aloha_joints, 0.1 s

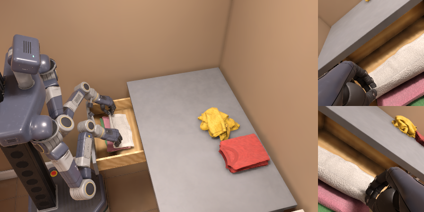R joints 46 31 -106 123 -5 -93 70, 362 -36 764, 4 10 -99, 100 -1 4, 0, tips 17 45 121, 20 61 126, 4 58 124, -13 54 122, -27 56 109. L joints -77 69 125 132 -12 -70 -75, 364 176 764, 4 -6 -100, -100 1 -4, 0, tips 16 -45 122, 20 -60 126, 3 -59 125, -13 -53 122, -28 -55 109. Torso joints 477. Base. Camera 336 -1128 2180, 17 66 -73, 97 -25 0
[-1.346, 1.206, 2.178, 2.300, -0.203, -1.219, -1.301, 0.00, 0.016, -0.045, 0.122, 0.020, -0.060, 0.126, 0.003, -0.059, 0.125, -0.013, -0.053, 0.122, -0.028, -0.055, 0.109, 0.802, 0.543, -1.854, 2.152, -0.084, -1.619, 1.222, 0.00, 0.017, 0.045, 0.121, 0.020, 0.061, 0.126, 0.004, 0.058, 0.124, -0.013, 0.054, 0.122, -0.027, 0.056, 0.109, 0.477, 0.000, 0.000, 0.000]

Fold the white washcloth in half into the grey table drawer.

[-1.357, 1.198, 2.212, 2.293, -0.212, -1.213, -1.299, 0.00, 0.019, -0.067, 0.111, 0.020, -0.042, 0.118, 0.004, -0.050, 0.121, -0.013, -0.054, 0.122, -0.028, -0.055, 0.109, 0.838, 0.533, -1.899, 2.148, -0.067, -1.615, 1.235, 0.00, 0.019, 0.066, 0.110, 0.020, 0.042, 0.118, 0.004, 0.051, 0.121, -0.013, 0.054, 0.122, -0.027, 0.056, 0.109, 0.477, 0.000, 0.000, 0.000]
